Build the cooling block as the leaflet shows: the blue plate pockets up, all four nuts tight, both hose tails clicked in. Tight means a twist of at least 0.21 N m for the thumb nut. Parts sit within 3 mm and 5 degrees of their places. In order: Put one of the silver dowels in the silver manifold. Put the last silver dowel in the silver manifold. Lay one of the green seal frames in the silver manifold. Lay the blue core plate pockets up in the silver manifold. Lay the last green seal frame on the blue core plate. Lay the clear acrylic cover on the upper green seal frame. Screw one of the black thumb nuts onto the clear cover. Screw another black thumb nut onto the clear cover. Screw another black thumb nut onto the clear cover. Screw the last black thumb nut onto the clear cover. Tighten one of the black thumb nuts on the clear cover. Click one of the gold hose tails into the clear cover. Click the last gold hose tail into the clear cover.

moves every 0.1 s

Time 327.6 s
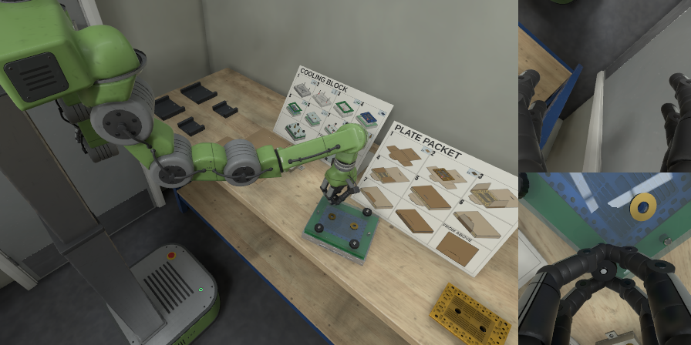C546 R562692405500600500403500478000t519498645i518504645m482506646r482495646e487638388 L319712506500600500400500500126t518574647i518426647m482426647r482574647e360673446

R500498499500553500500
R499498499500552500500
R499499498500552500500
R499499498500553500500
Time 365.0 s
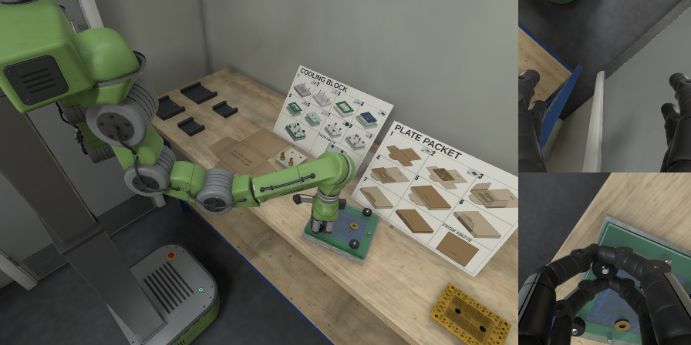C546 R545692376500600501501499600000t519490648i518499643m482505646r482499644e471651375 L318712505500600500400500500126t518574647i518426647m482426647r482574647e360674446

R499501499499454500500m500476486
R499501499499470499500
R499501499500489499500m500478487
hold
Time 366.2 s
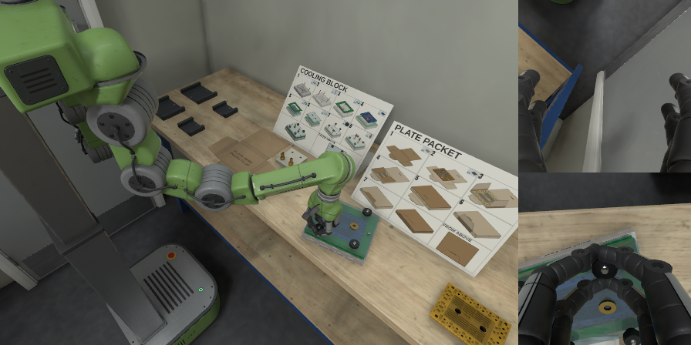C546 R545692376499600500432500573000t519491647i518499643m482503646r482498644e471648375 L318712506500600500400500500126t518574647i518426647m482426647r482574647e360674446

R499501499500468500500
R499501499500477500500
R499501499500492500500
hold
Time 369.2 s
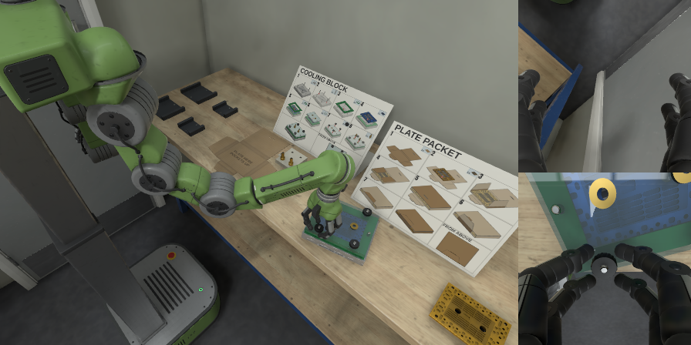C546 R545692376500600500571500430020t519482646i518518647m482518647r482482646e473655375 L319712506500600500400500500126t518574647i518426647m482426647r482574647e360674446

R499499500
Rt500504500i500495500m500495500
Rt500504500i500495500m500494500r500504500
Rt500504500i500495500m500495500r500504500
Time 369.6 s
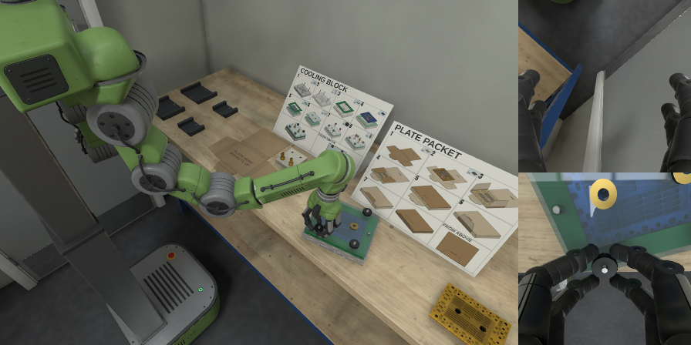C546 R545692376500600500571500430009t519488646i518512647m482512647r482487646e473655375 L319712505500600500400500500126t518574647i518426647m482426647r482574647e360674446

Rt500504500i500495500m500494500r500504500
Rt500504500i500495500m500494500r500504500
Rt499500500i500494499m500499499r500504500
Rt500499500m500500499r500504500
Ri500495499r500505500
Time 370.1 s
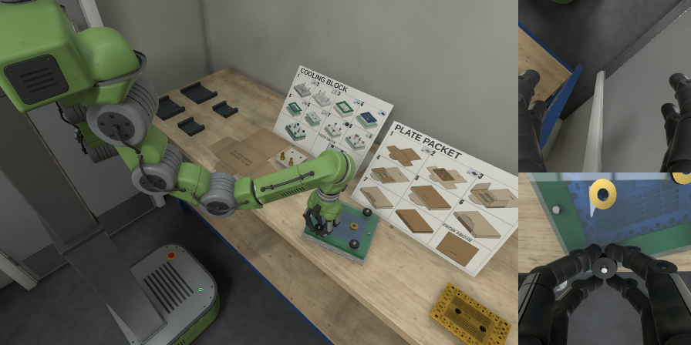C546 R545692376500600500571500430003t518489647i518508647m482509647r482491647e473655375 L319712505500600500400500500126t518574647i518426647m482426647r482574647e360674446

R499499500500489500500r500505500
R499499500500467500500t500507497i500490495m500490496r500509496
R499499499500452499500t500513494i500482490m500482491r500517490
R499499499500448499500t500513494i500481489m500481490r500518489
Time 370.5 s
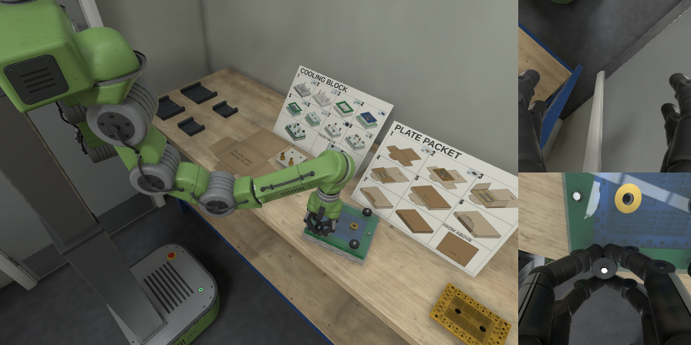C546 R545692376500600500594500466000t519492645i518506646m482507646r482494646e472654375 L319712505500600500400500500126t518574647i518426647m482426647r482574647e360674446

R499499500500448500500t500513494i500480489m500480490r500519489
R498498500500447500500t499513494i500478488m500479489r500521489
R498498499500447500500t499513493i500477487m500478488r500521488e497489500 Le500501500
R499498499500448500500
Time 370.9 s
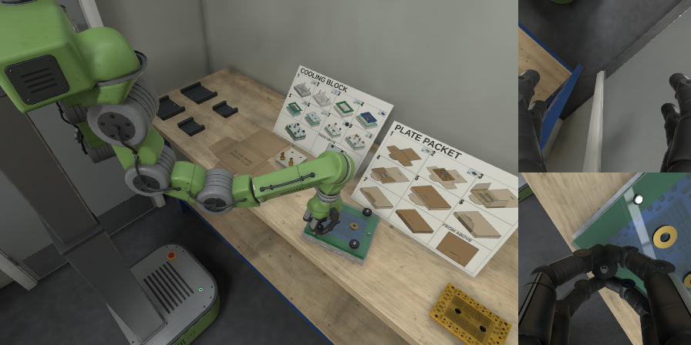C546 R546692376500600500590500544000t519494645i518505646m482505645r482494645e471651375 L319712505500600500400500500126t518574647i518426647m482426647r482574647e360674446

R498498499500448500500
R498498499500448500500
R499498499500447500500
R499498499500448499500
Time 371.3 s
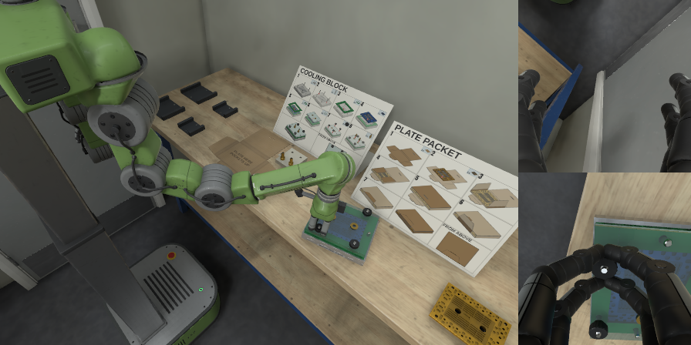C546 R545692376500600501531500595000t519494645i518505646m482505645r482494645e471647375 L319712505500600500400500500126t518574647i518426647m482426647r482574647e360674446

R499498499500448499500
R499498499500447500500
R499499499500447500500
R499499499500447500500
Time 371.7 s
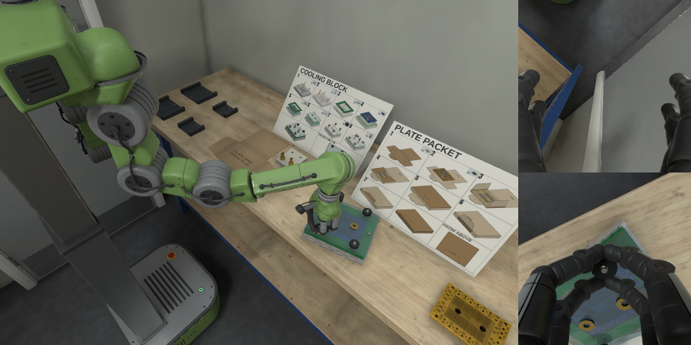C546 R545692376499600501453499588000t519494645i518505646m482505645r482494645e470644375 L319712506500600500400500500126t518574647i518426647m482426647r482574647e360674446

R499498499500447500500
R499498499500448499500
R499499499500448499500e498490500
R499499499500447500500
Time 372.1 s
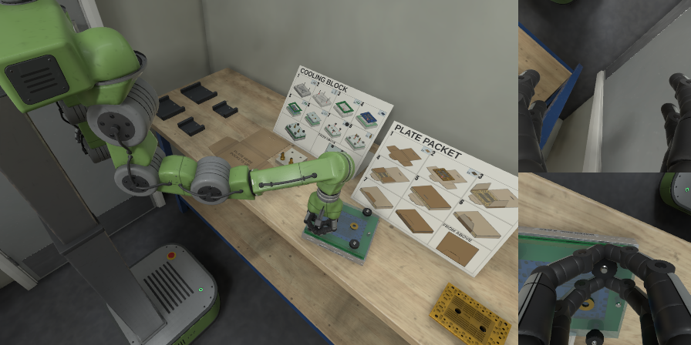C546 R545692376499600500404499527000t519494645i518505646m482505645r482494645e469640375 L319712506500600500400500500126t518574647i518426647m482426647r482574647e360674446

R499499499500447500500
R500498499500448499500
R500498499500448499500
R499499499500448500500
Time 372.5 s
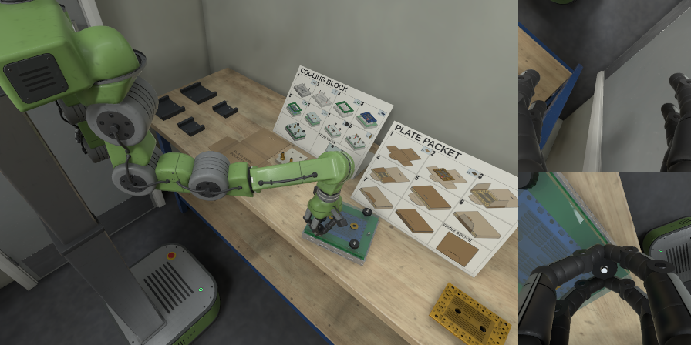C546 R545692376500600500414499450000t519494645i518505646m482505645r482494645e469636375 L319712506500600500400500500126t518574647i518426647m482426647r482574647e360673446

R499499499500448500500
R500499500500447500500
R499499500500447500500e499488500 Le500501500
R499499500501447500500
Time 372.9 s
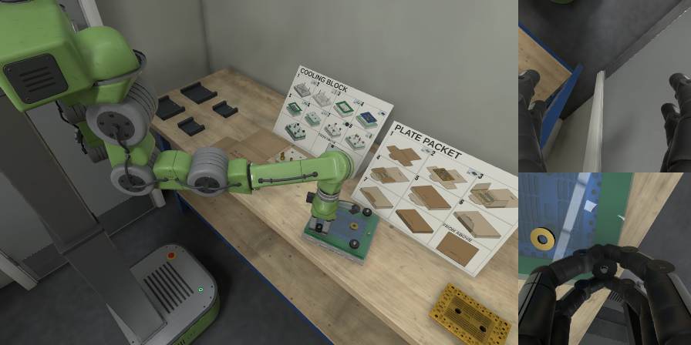C546 R545692376500600499476499403000t519494645i518505646m482505645r482494645e468632375 L319712505500600500400500500126t518574647i518426647m482426647r482574647e360673446

R499499500501460500500e499500500
R499499500500481500500
Rt500511495i500481490m500482491r500518491
Rt500508496i500484492m500486493r500515492
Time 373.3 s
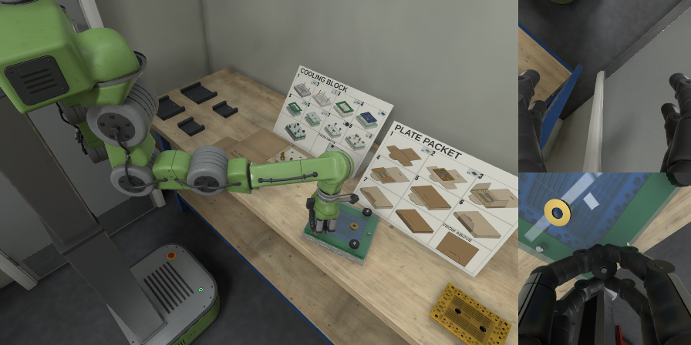C546 R545692376500600499513499401000t519494645i518505646m482505645r482494646e468632375 L319712505500600500400500500126t518574647i518426647m482426647r482574647e360674446

hold
R499499500500512500500t499509496i500483491m500484492r500516492
R499499500500534500500i500484492m500485493r500515493
R499499500500550500500t499509496
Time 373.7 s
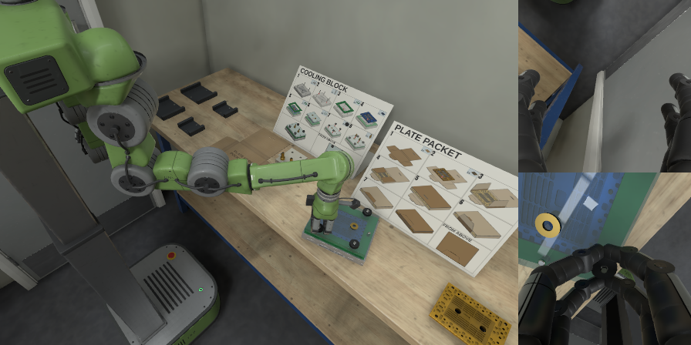C546 R545692376500600499479499402000t519494645i518505646m482505645r482494646e469633375 L319712505500600500400500500126t518574647i518426647m482426647r482574647e360674446

R499499500500554500500i500483491m500484492r500516492
R499499500500554499500t500512494i500480489m500481490r500519490
R500499500500555499500t500513494i500478488m500479489r500521489
R500499500500555500500t500514493i500477487m500478488r500522488
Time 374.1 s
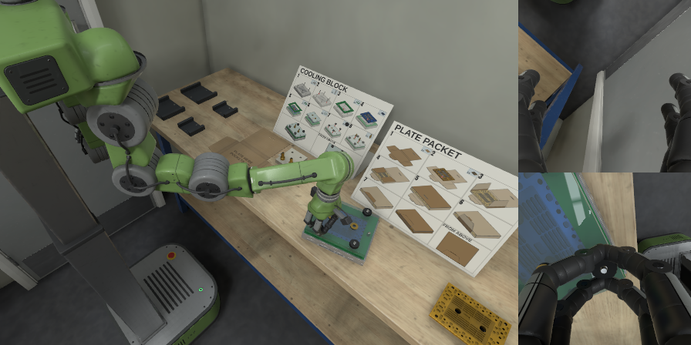C546 R545692376500600500413500450000t520496644i518502645m482503644r482497645e469638375 L318712505500600500400500500126t518574647i518426647m482426647r482574647e360674446

R500498500500554500500t499512494
R500499500500554500500i500478487m500480489r500520488
R500499500500555500500
R500499499500555500500
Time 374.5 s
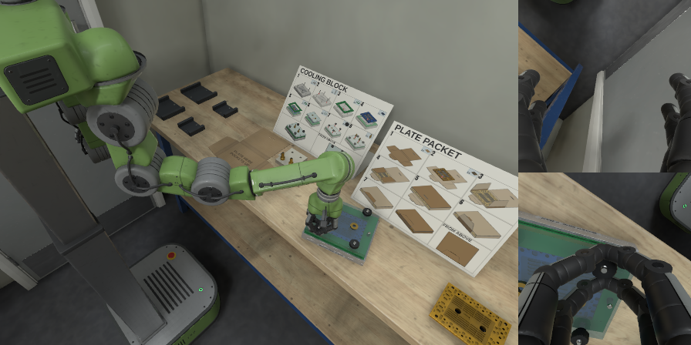C546 R545692376499600500405499530000t520497644i518503645m482502645r482497645e470642375 L318712505500600500400500500126t518574647i518426647m482426647r482574647e360674446

R500499499500554500500t499512494
R500499499500554500500m500480488
R500499499500554500500r500521488
R500499499500554500500m500480488
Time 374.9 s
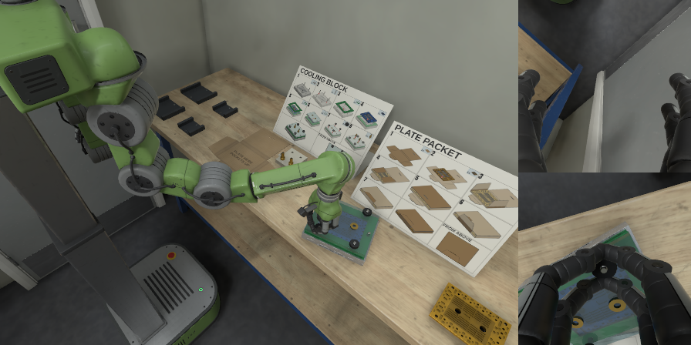C546 R545692376500600500458499591000t520497645i518503646m482502645r482497645e470646375 L319712506500600500400500500126t518574647i518426647m482426647r482574647e360674446

R500499499500555500500
R499499499500555500500e501505500
R499499499500554500500t499513493
R499499499500554500500
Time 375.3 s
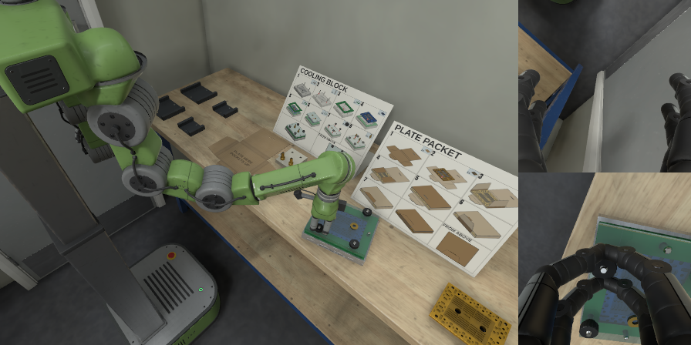C546 R546692376500600500538500592000t520497645i518503646m482502645r482497646e471649375 L319712506500600500400500500126t518574647i518426647m482426647r482574647e360674446

R499499499500554500500i500477487
R499499500500555500500
R499499500500555500500
R499500500500554499500i500477486r500522487
